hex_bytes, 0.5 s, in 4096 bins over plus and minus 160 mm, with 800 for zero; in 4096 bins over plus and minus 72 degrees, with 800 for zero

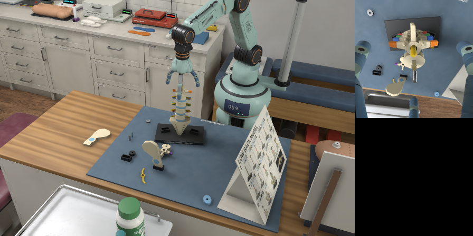R 43 757 1339, 1 100 1, 79 0 -61, 142, tips 0 -81 147, 70 40 147, -70 41 147. Base. Camera 1054, 2 57 82, 100 -3 0

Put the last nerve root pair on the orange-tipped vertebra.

73F82B8157AE7D687520B80089E80676D7AC80388D7AA808800800800
